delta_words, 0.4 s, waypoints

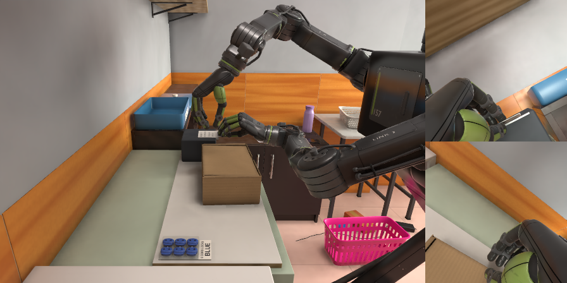R -3 203 696, 9 99 -6, -100 9 -4, 8, tips 15 35 124, 21 58 125, 4 59 125, -12 59 122, -28 61 109. L 38 290 894, -86 45 22, 47 88 0, 0, tips 15 -40 124, 21 -53 125, 4 -55 125, -12 -54 122, -28 -52 109. Base. Camera 384, 0 34 94, 100 -1 0

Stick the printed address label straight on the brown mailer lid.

R right 0 tipaway 0 close 1t500500500i500500500m500499500r500501500l500500500 L left 3 up 34 tipaway 0t503479491i499512494m501508496r501502499l500501500 B500500500
